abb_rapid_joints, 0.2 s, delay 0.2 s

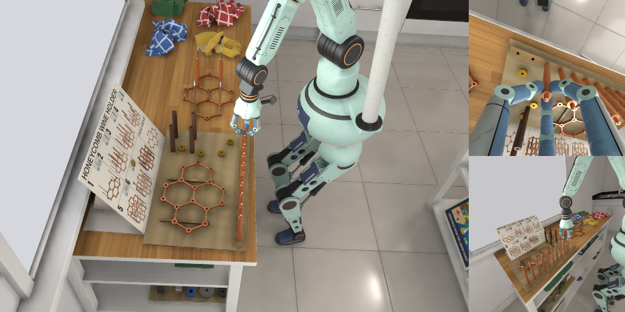R joints -26 16 128 -8 28 -38, 317 164 142, 0 0 -100, 33 95 0, 11, tips 0 -13 145, 11 6 145, -12 7 145. Torso joints 268. Base. Camera 570 1184 1189, -14 -65 -75, -99 15 6
MoveAbsJ [-26.1,16.1,128.2,-7.8,28.5,-38.3], vmax, fine, tool0;
g_MoveTo 10.5;
Set_thumb [0.0,-13.4,145.4];
Set_index [10.8,6.1,145.2];
Set_middle [-12.1,7.0,145.1];
Set_torso [267.7];
Set_base [0.0,0.0,0.0];

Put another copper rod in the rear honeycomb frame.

MoveAbsJ [-26.2,14.8,128.0,-7.5,29.9,-38.5], vmax, fine, tool0;
g_MoveTo 0.0;
Set_thumb [0.0,-6.4,141.8];
Set_index [1.9,0.9,140.0];
Set_middle [-3.3,1.6,139.6];
